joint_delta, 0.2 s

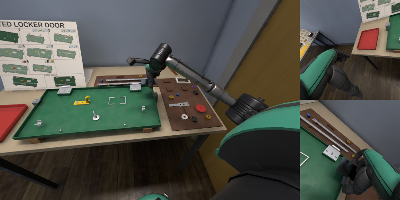R joints 41 51 -30 109 33 -88 52, 545 -303 120, 0 0 -100, 93 -35 0, 24, tips 17 20 107, 17 74 107, 7 45 62, -10 43 56, -22 42 51. L joints 70 106 -49 131 78 -73 51, 399 399 260, 1 0 -100, -94 -34 -1, 96, tips 15 12 123, 21 -106 124, 4 -106 125, -13 -107 122, -28 -104 102. Torso joints 265. Base. Head -30 40. Camera 118 -42 497, 60 -38 -70, -49 -87 5

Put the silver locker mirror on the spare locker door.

R559424437478454459532485t501513497i502488496m500500500r500500500l500500500 L501501501500502500499500 T499 B500500500 E500500
